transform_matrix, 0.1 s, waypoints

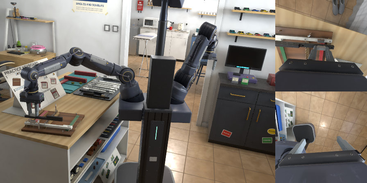R 285 -425 1109, 0 0 -100, 0 -100 0, 110. L -266 693 938, 0 0 -100, 14 99 0, 27. Base. Camera -1444 239 1544, 93 -8 -35, -6 -100 8
right matrix: 1.000 0.000 -0.001 0.285 0.000 -1.000 0.000 -0.425 -0.001 0.000 -1.000 1.109; gripper: 0.110
left matrix: -0.990 0.144 0.003 -0.266 0.144 0.990 0.000 0.693 -0.003 0.000 -1.000 0.938; gripper: 0.027
base: 0.000 0.000 0.000

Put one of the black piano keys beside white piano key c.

right matrix: 1.000 0.000 -0.001 0.285 0.000 -1.000 0.001 -0.425 -0.001 -0.001 -1.000 1.109
left matrix: -0.987 0.159 0.005 -0.265 0.159 0.987 0.003 0.692 -0.004 0.003 -1.000 0.936; gripper: 0.000
